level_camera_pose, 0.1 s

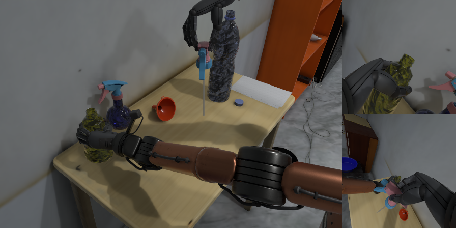R 77 299 597, 0 96 -29, -99 4 12, 12, tips 13 27 106, 17 52 107, 2 51 107, -10 69 102. L -206 583 661, -39 17 91, 92 0 39, 46, tips 14 -12 104, 17 -69 105, 3 -72 105, -11 -78 102. Camera 1421, 2 63 77, 100 -3 0
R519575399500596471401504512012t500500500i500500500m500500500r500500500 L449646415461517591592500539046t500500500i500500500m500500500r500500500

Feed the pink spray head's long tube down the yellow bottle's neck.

R519575399500596471401504512000t501521493i500487496m501489495 L449646415461517591592500539032t502461487i500521497m500513497r500507500
